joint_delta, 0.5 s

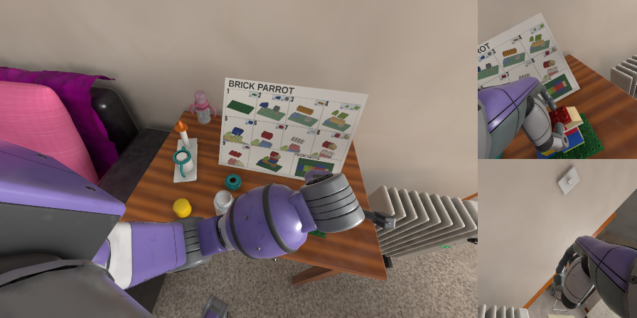R joints 54 53 -29 73 -1 -24 53, 662 -497 162, 56 -28 -78, 78 -12 61, 0, tips 18 38 106, 19 56 108, 6 43 74, -10 40 66. L joints 42 2 -49 118 -15 -103 61, 424 -47 117, 5 -17 -98, -97 -24 -1, 16, tips 17 -25 107, 17 -67 108, 6 -45 62, -10 -43 56. Torso joints 455. Base. Head 29 52. Camera 142 36 554, 55 30 -78, 48 -88 0

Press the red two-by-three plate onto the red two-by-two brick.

R502499499498501500499500t500500500i500500500m500500500r500500500 L490506499487498522506484t501489496i502512495m500500500r500500500 B500500500
